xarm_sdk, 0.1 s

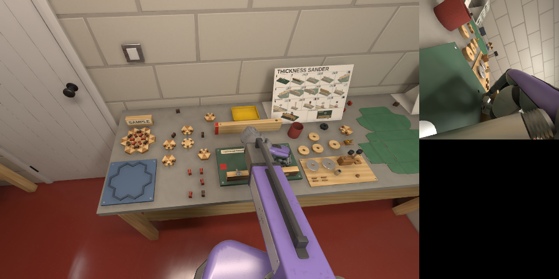R 562 21 47, -29 -47 -83, 39 -85 34, 0, tips 15 35 121, 16 63 122, 6 33 80, -8 30 72, -16 31 63. Base. Camera 26 197 829, 57 20 -80, 33 -94 0
arm.set_servo_cartesian([562.5, 21.0, 46.7, 157.6, 25.8, 14.4])
arm.set_gripper_position(0)
arm.move_thumb(14.9, 35.1, 121.0)
arm.move_index(15.7, 63.0, 122.0)
arm.move_middle(6.4, 33.4, 79.8)
arm.move_ring(-8.5, 29.9, 72.4)
arm.move_little(-16.4, 30.5, 62.8)
base.move(0.0, 0.0, 0.0)

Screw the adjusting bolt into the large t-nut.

arm.set_servo_cartesian([563.3, 21.6, 46.6, 151.1, 24.2, 12.1])
arm.move_thumb(16.7, 46.1, 116.8)
arm.move_index(16.7, 55.2, 120.3)
arm.move_middle(6.4, 32.4, 75.8)
arm.move_ring(-8.5, 28.9, 68.4)
arm.move_little(-16.3, 30.5, 59.8)
base.move(0.1, -0.2, 0.0)
